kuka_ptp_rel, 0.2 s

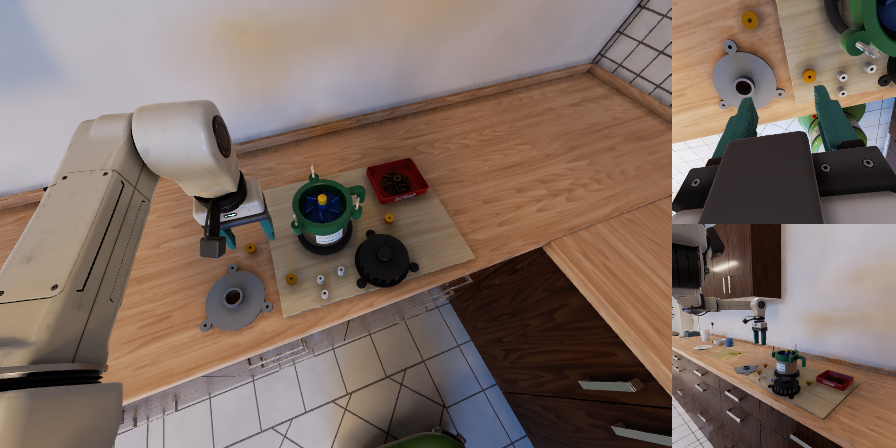R joints -78 78 88 86 -78 -91 -8, 764 278 189, 0 -1 -100, 2 -100 1, 62. Torso joints 589. Base. Head -14 59. Camera 508 178 600, 50 -13 -86, -25 -97 0

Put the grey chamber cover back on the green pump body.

PTP_REL {A1 -3.78, A2 -2.29, A3 2.70, A4 -3.50, A5 1.88, A6 3.68, A7 6.48}
SET_torso({t1 -1.8})
